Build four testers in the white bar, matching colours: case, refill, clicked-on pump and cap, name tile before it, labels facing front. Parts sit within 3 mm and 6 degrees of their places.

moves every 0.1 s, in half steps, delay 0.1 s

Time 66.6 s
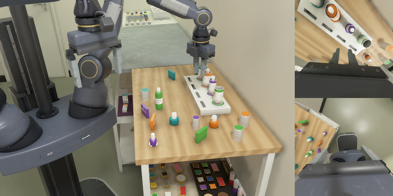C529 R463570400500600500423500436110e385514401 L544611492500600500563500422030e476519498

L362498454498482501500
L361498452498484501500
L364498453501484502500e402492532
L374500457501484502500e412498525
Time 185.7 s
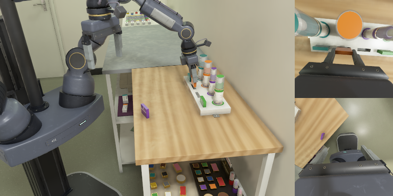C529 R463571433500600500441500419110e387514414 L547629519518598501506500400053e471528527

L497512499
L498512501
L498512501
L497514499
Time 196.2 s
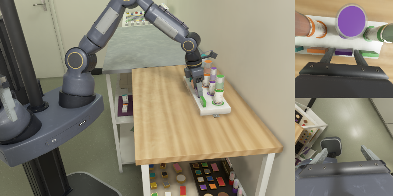C529 R417570343500600500441500419110e360515397 L549635498518598501506500400067e478532519

L498486501
L494462501
L483432501
L457406498500500500503
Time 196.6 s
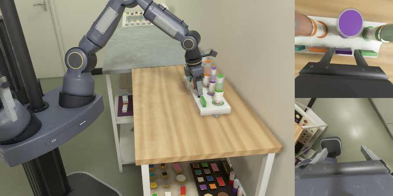C529 R418570343500600500441500419110e360515397 L548630498518598501506500400067e474529520

L425390495
L412394495
L417402497
L439428497
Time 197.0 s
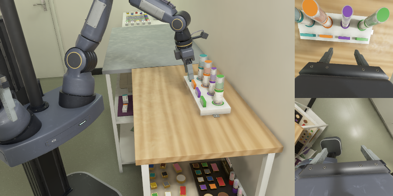C529 R417570343500600500441500419110e360515397 L533609497518598501506500400070e455518526

L471462498
L489484501
hold
hold
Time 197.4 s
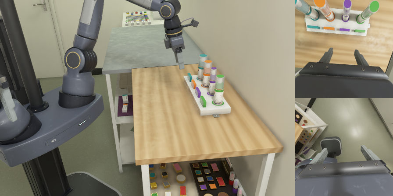C529 R417570343500600500441500419110e360515397 L528601497518598501506500400070e451517527

hold
hold
hold
hold
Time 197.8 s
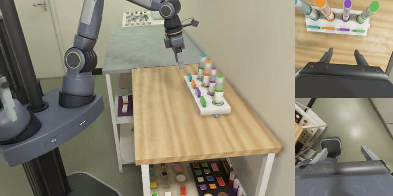C529 R417570343500600500441500419110e360515397 L528601497518598501506500400070e451517527

hold
hold
hold
hold
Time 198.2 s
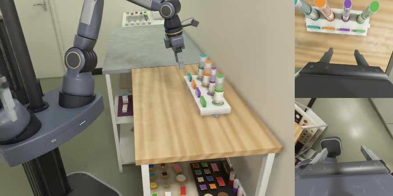C529 R417570343500600500441500419110e360515397 L528601497518598501506500400070e451517527

done
